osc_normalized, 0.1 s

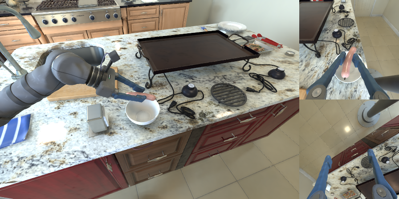R 351 -531 383, 0 0 -100, 0 100 0, 124. L 463 87 156, 29 -74 -61, -96 -26 -13, 24. Camera 100 9 513, 69 8 -72, 12 -99 0

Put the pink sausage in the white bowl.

[0.000, 0.000, 0.000, 0.000, 0.000, 0.000, -1.00, -0.004, -0.002, -0.085, 0.000, 0.000, 0.000, 0.63]
